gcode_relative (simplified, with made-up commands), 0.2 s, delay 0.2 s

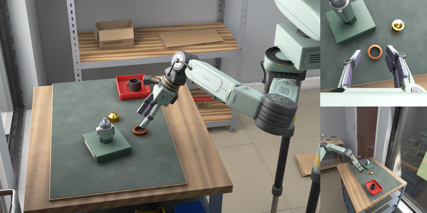R 695 -28 77, 54 -10 -84, -17 -98 0, 65. Camera 908 1345 985, -16 -83 -53, -98 19 0

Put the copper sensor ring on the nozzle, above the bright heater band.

G91 G1 X1.4 Y-0.6 Z-2.5
